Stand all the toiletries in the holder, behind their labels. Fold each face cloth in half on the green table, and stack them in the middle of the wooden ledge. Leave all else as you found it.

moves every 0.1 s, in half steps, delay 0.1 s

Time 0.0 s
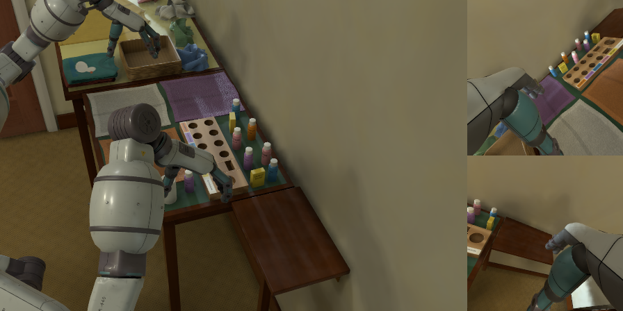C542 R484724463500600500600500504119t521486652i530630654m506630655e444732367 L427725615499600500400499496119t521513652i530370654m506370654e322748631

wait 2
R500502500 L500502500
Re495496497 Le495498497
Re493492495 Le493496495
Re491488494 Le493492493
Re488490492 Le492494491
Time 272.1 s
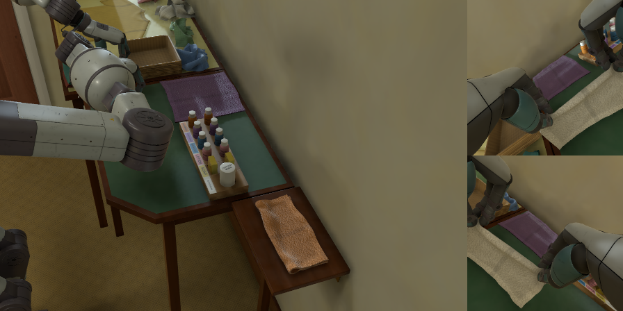C542 R425745590513599505587487547001t522547654i530568656m506570656e457693476 L410745632512599505403513479000t522453654i530432656m506435655e279642656

R520454464504500487500 L520456464504500487500
R526466454506500487500 L524468455505500485500
R529480450503502485500 L531480449505502485500
R532490445504502487500e517484448 L533490447506502487500
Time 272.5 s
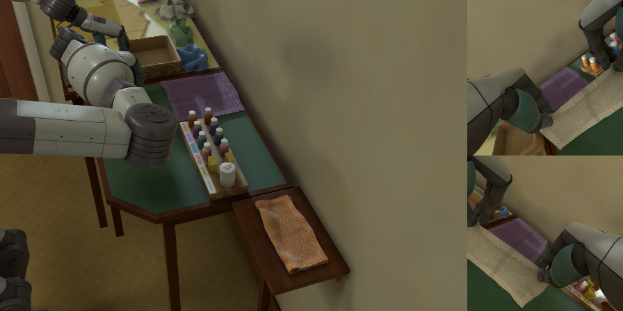C542 R430737582521597508586477546001t522548654i530569656m506570656e461688468 L414736625522597507405523480000t522453654i530432656m506435655e279645657

R532496445504502487500e516482446 L535496447504502489500
R532496445504500489500e515484440 L535498447504500489500
R532498445504500489500e513488440 L534498445504500489500
R534498445504502489500e511488441 L534498445504502489500
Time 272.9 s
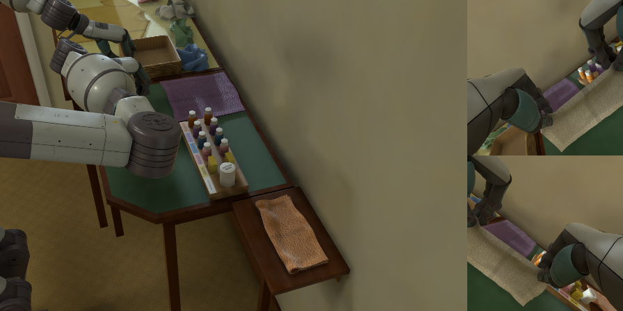C542 R436735571530595511584469545001t522548654i530569656m506570656e464685457 L421735614529595510407531481000t522453654i530432656m506435655e284659658

R534500445502502489500e509488439 L534500445504502489500
R532502445502502489500e506488438 L535500447504502489500
R535504447502500491500e506490434 L535504447504500491500
R535504447501500494500e503490432 L537506446503500493500
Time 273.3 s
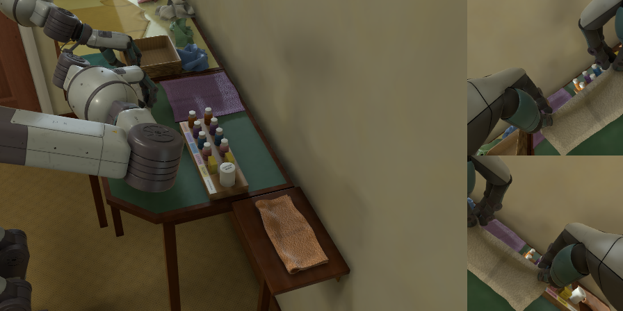C542 R443735560537592513582461543001t522548654i530569656m506570656e465682444 L428735604536592512409538483000t522453654i530432656m506435655e291676658

R537504446501500494500e501490431 L536508444503500493500
R537504446503500493500e499488431 L537504446503500493500
R537510446503500493500e497490429 L537508446503500493500
R535508447501500494500e495490430 L537506446503500493500
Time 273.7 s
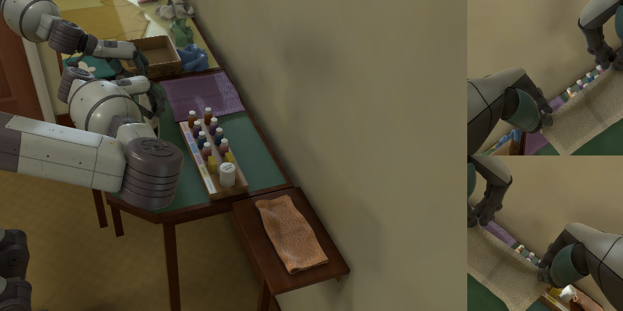C542 R450736550541590514580457543001t522548654i530569656m506569655e465681430 L436736593540591513411542483000t522453654i530432656m506435655e301694654

R535504449501500494500e494488434 L535506449503500493500
R531506451503500495500e492490436 L531508451503500493500
R530506456503500495500e491492443 L529506458503500493500
R525504461501500496500e490492449 L525504463503500493500
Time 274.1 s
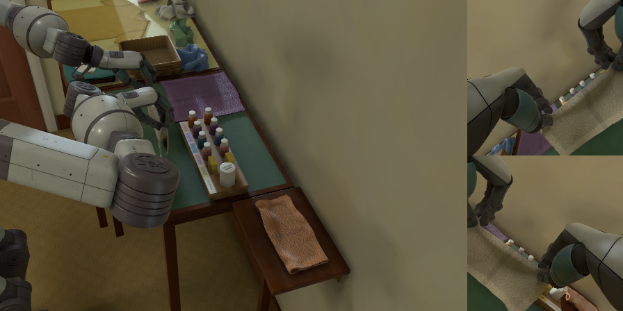C542 R457737540544588516578454542001t522548654i530569656m506569655e463678417 L443737583544589515413546484000t522453654i530432656m506435656e310708649

R522504467501500496500e490494457 L522506465
R519504472e491494463 L519504470501500496500
R516504477502500498500e490496471 L516502477
R511504484 L511502484502500498500
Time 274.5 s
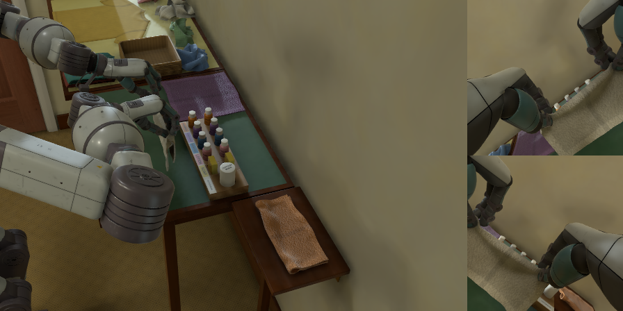C542 R462738533546587516577451542000t522548654i530569656m506569655e462677409 L447738576547587516414549485000t522453654i530432656m506435656e316716644

R508502488500500498500 L508502488502500498500
R507502493 L504502491
hold
L502500500
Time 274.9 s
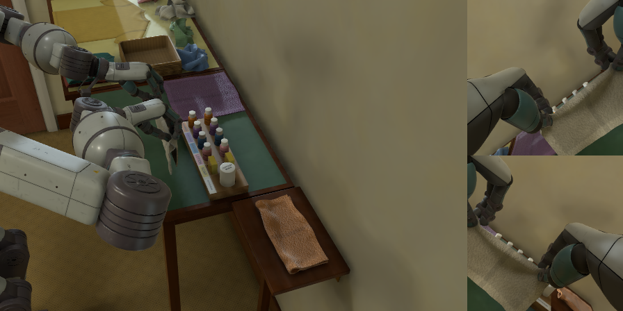C542 R463738531547587516576451542000t522548654i530569656m506569655e461677407 L449738574547587516415550485000t522453654i530432656m506435656e318718643

hold
hold
hold
hold
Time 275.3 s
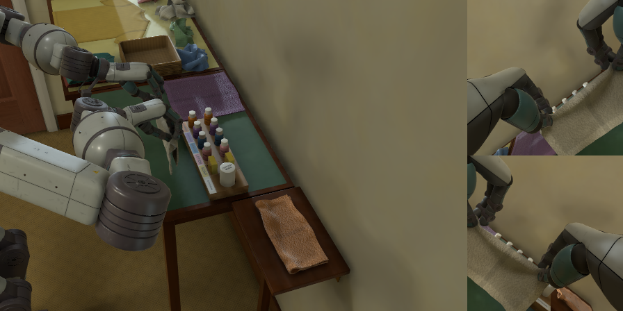C542 R463738531547587516576451542000t522548654i530569656m506569655e461677407 L449738574547587516415550485000t522453654i530432656m506435656e318718643

hold
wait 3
R500502500 L500502500
R502506500502500500500 L502506502
R504512499502500498500 L504512501
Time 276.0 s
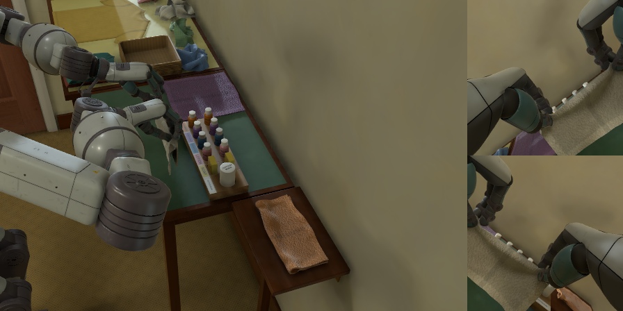C542 R463739531547587516576451542000t522548654i530569656m506568655e461677407 L449738574547587516415550485000t522453654i530432656m506435656e318718643

R504516501 L504516501e500500500
R504522501502502498500 L502522502502500498500
R502526500e499514506 L500526502
R495532497e497516505 L496532499
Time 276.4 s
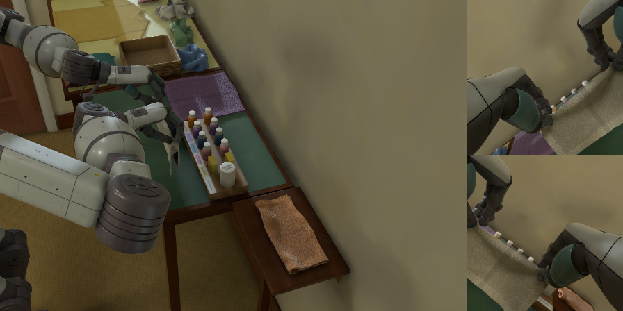C542 R464742531548586517576449540000t522548654i530569656m506568655e460679407 L450742574548586517415550485000t522453654i530432656m506435656e317719643

R489530496e497516505 L489532496
R482530493 L482530493
R478528492 L478528492498500502500
R476524492498500502500 L476524492
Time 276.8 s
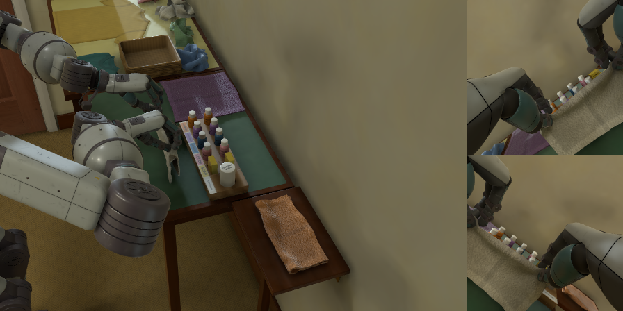C542 R462748530549586517576449540000t522548654i530568656m506567654e460683408 L447748573548586517415550485000t522453654i530432656m506435656e314721641

R476524492 L476522492
R476526492498500502500 L476526492500500502500
R476526490e496514503 L476524492
R476524490498500502500m500495498 L476524490499500504500
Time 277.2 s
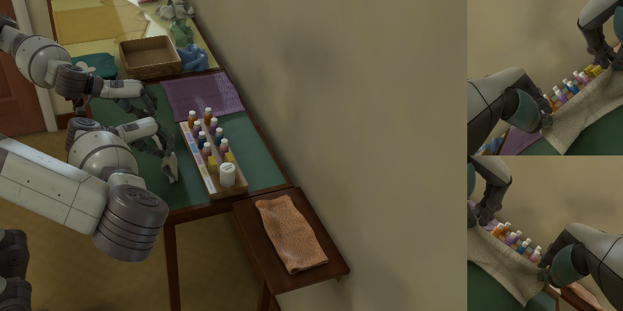C542 R456754528547587516577451541000t522548654i530569656m506565654e458688408 L442754572547587516414549485000t522453654i530432656m506435656e310722640

R478522492498500502500 L476524490
R476524492499500504500 L476526492e486498501
R476524490 L474526493500500502500
R474524491 L474524491498500502500
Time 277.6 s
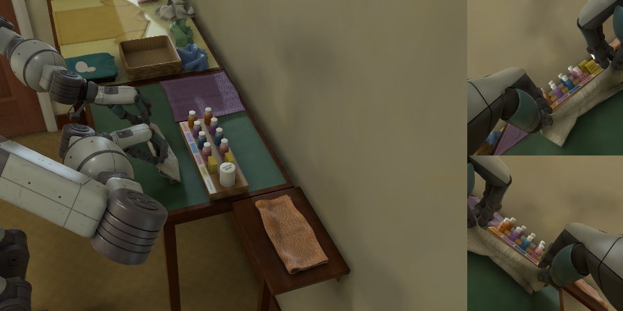C542 R452758527546588516578452541000t522548654i530569656m506565654e458690408 L437758570546588516413548485000t522453654i530432656m506435656e307722640

R474524491498500502500e497516505 L476524490498500502500
R474524493e497514505 L476524490498500502500
R476524492498500502500e494516503 L476524492499500504500
R476524492499500504500e494518501 L476522492
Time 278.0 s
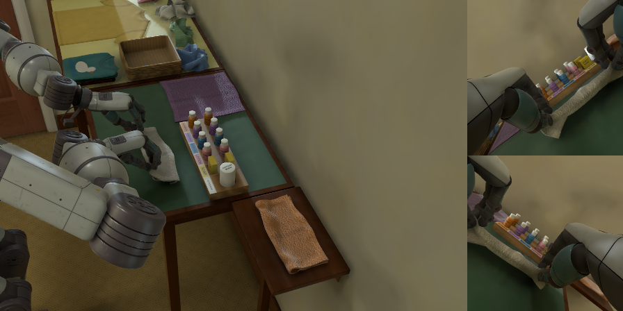C542 R447763525545588515578453541000t522548654i530569656m506565654e457694409 L432763568544589515413546484000t522453654i530432656m506435656e304722640

R476524490499500504500e494516501 L474524491499500504500
R476522490499500506500e494514501 L474522491499500506500
R474520491497500507500 L474520493497500507500
R474522491496500509500 L474522491498500509500
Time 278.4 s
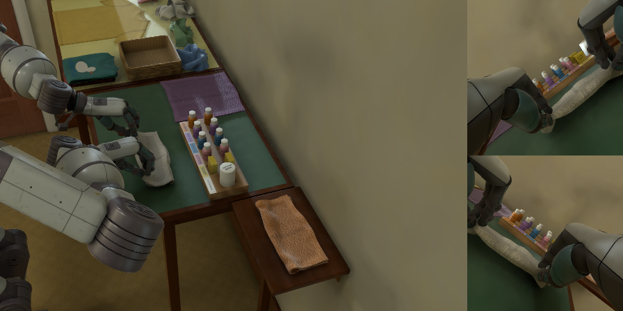C542 R441768523541590514580457542000t522548654i530568656m506565654e455698409 L427768566540590514411542484000t522453654i530432656m506435656e300722639

R474520493496500509500 L474520493498500509500
R476520490496500511500 L476518490496500511500
R474520491496500513500e497504496 L474520493496500513500
R476516490496500513500e498502498 L476516490496500513500
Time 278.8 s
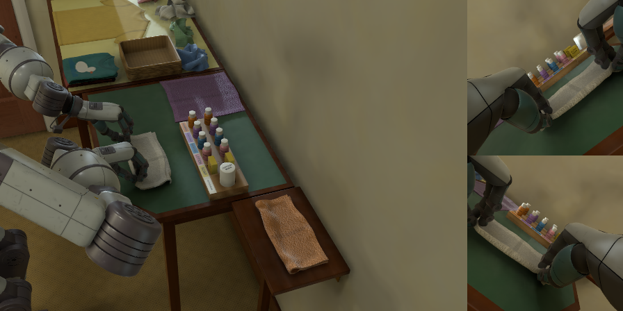C542 R436772521534593512583464543000t522548654i530568656m506565654e454700408 L421772565534593512408536483000t522453654i530432656m506435655e299722639

R476514492496500513500e500502498 L476514492496500513500
R480512492496500511500 L480512492496500511500
R485508495496500509500 L485510495496500511500
R489506496498500509500 L489506496
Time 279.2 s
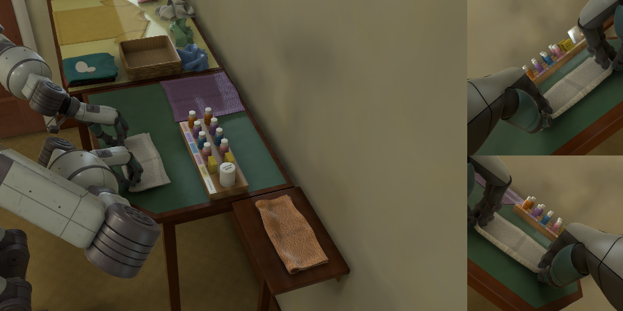C542 R432774520528595510585471544000t522548654i530568656m506565654e454701408 L417774563528596510406529482000t522453654i530432656m506435655e299722639

L491504498497500507500
R498502498
R498500500
L500500500
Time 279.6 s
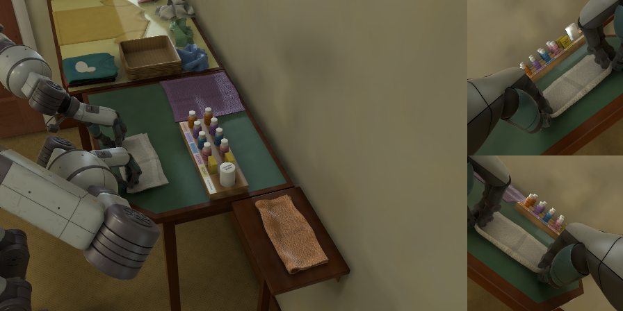C542 R430775519525596509586473544000t522548654i530568656m506565654e453701408 L416775563524597508405525482000t522453654i530432656m506435655e299721640

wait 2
Rt501517494i499487495m500499499 Lt501482494i499512495m500505497
Rt500501498i500502499m500510501 Lt500499498i499498498m500492499
Rt499482500i500518499m500521501 Lt499517499i500482499m500481499
Rt500478500i500523499m500525501 Lt499522500i500478500m500474501
Rt500475500i500523499m500519500 Lt499525500i500477499m500480500
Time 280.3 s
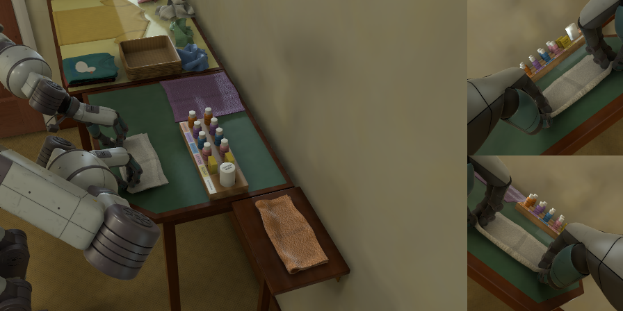C542 R430775519525596509586474544007t522546653i530572655m506573654e453701408 L416775563524597508405525482006t522455653i530428655m506428654e299721640

Rt500487499i500511499 Lt500516500i500489499
Rt500491500i500503500 Lt500512500i500497499
Rt500494500i500499500 Lt500510500
Rt500494500 Lt500510501
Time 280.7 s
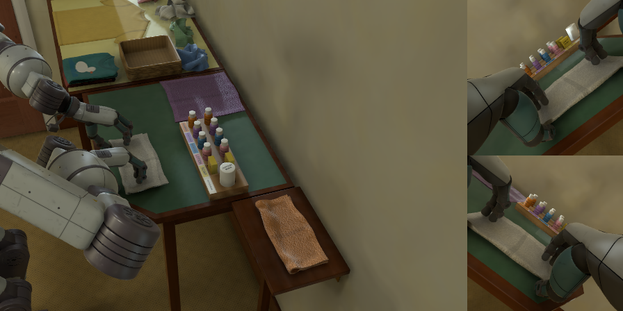C542 R430775520525596509586474544046t522526653i530593654m506592654e453701408 L416775563524597508405525482045t521473652i530408654m506408654e299721640

hold
Rt500494500 L498502500t500509501
R500500500 L498502500t500509501
R500498500 L498502500
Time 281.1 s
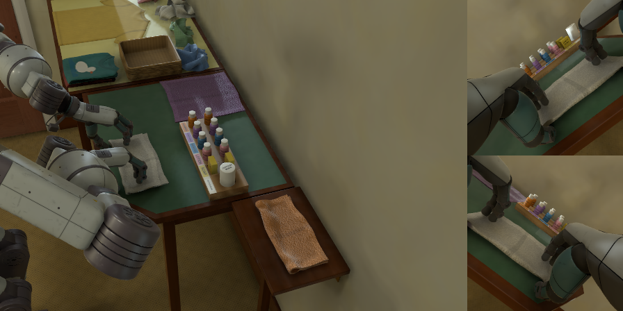C542 R430775520525596509586474544048t522524652i530592654m506592654e453701408 L416775563524597508405525482048t521476652i530408654m506408654e299721640

Rt499495501 L498500500t500508501
R500496500
R500496500t499498501 L500500500t500506501
R500496500498500502500t500501500 L500500500t500504501
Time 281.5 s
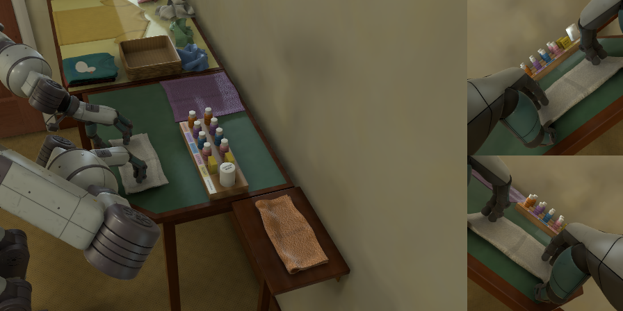C542 R430774520525596509586474544053t521519653i530592654m506592654e453701408 L416774563524597508405525482052t521480653i530408654m506408654e299721640

R502496502497500507500t500504500 L500498500499500504500t500503501
R502496502496500511500 L500498502498500509500t500501500
R504498501494500513500t500503500e508480498 L503496504496500511500t500499500
R504498501494500513500 L503496504496500513500t500495499
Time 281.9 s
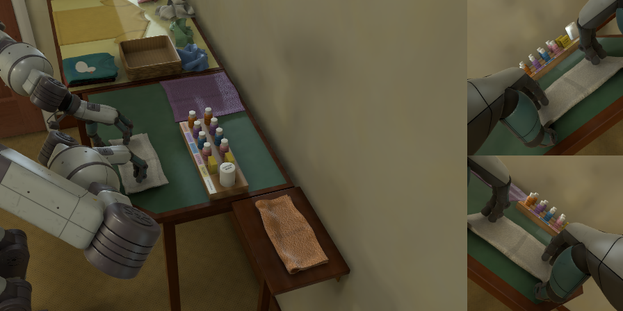C542 R430774520520598507587479544050t521522653i530592654m506592654e454699407 L415774563520598507404521481054t521482654i530408654m506408654e300721640

R504498501494500513500 L503496504494500513500t500495499
R502498502495500515500 L502498502495500515500
R502496502495500515500 L500496502494500513500t500498500e522490508
R502496502496498511500 L502496500496500511500
